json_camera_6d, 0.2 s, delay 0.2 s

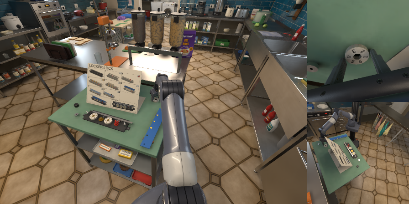R 17 -28 1036, -17 53 83, -84 36 -40, 56. Base. Camera 693, 0 -74 -67
{"arm": {"position": [0.017, -0.028, 1.036], "rotation": [0.510, 0.768, -0.387, -0.843, 0.359, -0.400], "gripper": 0.056}, "base": [0.000, 0.000, 0.000]}

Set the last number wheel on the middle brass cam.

{"arm": {"position": [0.018, -0.032, 1.034], "rotation": [0.510, 0.768, -0.388, -0.843, 0.358, -0.400], "gripper": 0.040}, "base": [0.000, 0.000, 0.000]}
